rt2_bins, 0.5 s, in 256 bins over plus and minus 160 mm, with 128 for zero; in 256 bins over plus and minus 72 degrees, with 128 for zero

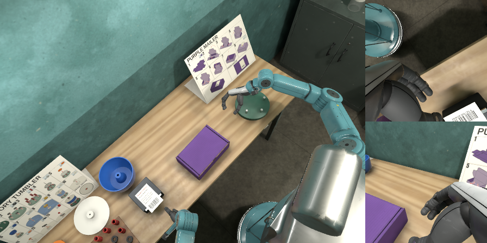R 571 -225 961, -16 63 -76, 99 9 -12, 43, tips 16 19 124, 21 76 125, 4 78 125. L 480 313 920, 85 7 -53, 52 15 84, 32, tips 15 -23 124, 21 -70 125, 4 -70 125. Base. Camera 240 305 2067, 38 -27 -89, -74 -66 -11

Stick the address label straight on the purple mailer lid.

0 121 119 135 121 116 134 182 128 132 128 128 124 127 128 126 128 151 144 99 137 110 116 203 128 124 128 128 132 128 128 130 128 128 128 128
